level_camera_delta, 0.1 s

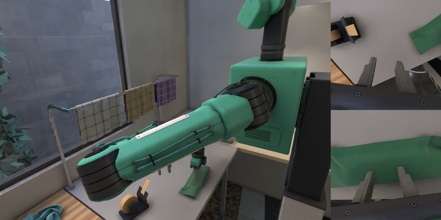R 141 683 828, 1 100 0, 43 0 90, 43. L -33 542 689, 1 100 0, 96 -1 27, 35. Base. Camera 730, -2 34 94, 100 5 0

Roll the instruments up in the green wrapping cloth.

R503493509500488500497 L518511504499517500500 B500500500
